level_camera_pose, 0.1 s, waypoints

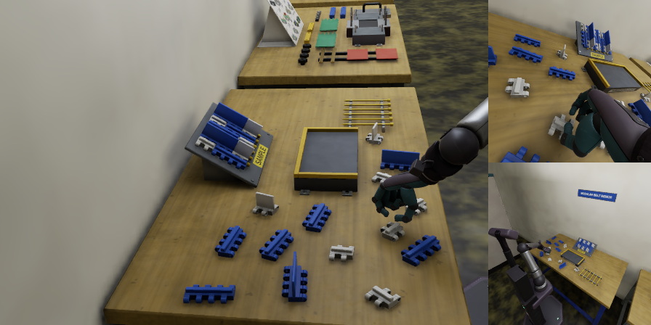R 281 730 1101, -15 98 -14, -67 0 74, 7, tips 17 31 106, 18 63 108, 6 43 74, -10 40 67, -22 39 60. Base. Camera 766, -3 45 89, 100 8 0
R570683525485598486433500574007t500500500i500500500m500500500r500500500l500500500 B500500500

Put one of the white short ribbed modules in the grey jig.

R571683525485598486432500573007
